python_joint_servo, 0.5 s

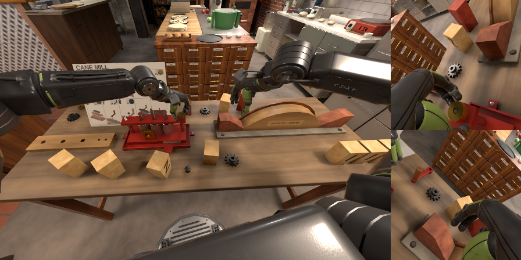R joints 123 70 -107 127 -104 74 -121, 436 -269 1005, 0 0 -100, 100 0 0, 56, tips 15 11 124, 24 83 126, 6 82 125, -10 40 66, -21 39 59. L joints 105 18 -107 90 92 -42 20, 517 -55 936, 1 -1 -100, -58 81 -1, 36, tips 16 -22 124, 23 -74 125, 6 -72 125, -10 -41 58, -22 -41 52. Torso joints 352. Base. Camera 98 -20 1317, 64 -15 -76, -23 -97 0
right.servo_j([2.140, 1.225, -1.870, 2.209, -1.820, 1.291, -2.119])
right.gripper.move(0.056)
right.move_thumb(0.015, 0.011, 0.124)
right.move_index(0.024, 0.083, 0.126)
right.move_middle(0.006, 0.082, 0.125)
right.move_ring(-0.010, 0.040, 0.066)
right.move_little(-0.021, 0.039, 0.059)
left.servo_j([1.838, 0.320, -1.867, 1.569, 1.608, -0.734, 0.352])
left.gripper.move(0.036)
left.move_thumb(0.016, -0.022, 0.124)
left.move_index(0.023, -0.074, 0.125)
left.move_middle(0.006, -0.072, 0.125)
left.move_ring(-0.010, -0.041, 0.058)
left.move_little(-0.022, -0.041, 0.052)
torso.move(0.352)
base.move(0.000, 0.000, 0.000)

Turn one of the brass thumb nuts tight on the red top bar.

right.servo_j([2.140, 1.224, -1.870, 2.209, -1.820, 1.291, -2.119])
right.move_middle(0.006, 0.083, 0.125)
right.move_little(-0.022, 0.039, 0.059)
left.servo_j([1.806, 0.375, -1.848, 1.552, 1.603, -0.686, 0.280])
left.gripper.move(0.038)
left.move_thumb(0.015, -0.021, 0.124)
left.move_index(0.024, -0.074, 0.125)
left.move_middle(0.006, -0.074, 0.125)
left.move_ring(-0.010, -0.040, 0.063)
left.move_little(-0.022, -0.040, 0.058)
